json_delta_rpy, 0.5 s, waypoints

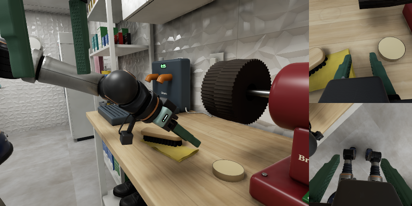R 409 41 1108, 0 0 -100, 0 -100 0, 80. L 546 295 919, 55 53 -65, 69 -73 -1, 35. Camera 582 -139 1100, -28 94 -19, 96 28 -4

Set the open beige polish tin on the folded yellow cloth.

{"left": {"position": {"x": 60.3, "y": -43.2, "z": -16.4}, "rotation": {"roll": -5.2, "pitch": 4.9, "yaw": -13.2}, "grip": 1.00}}
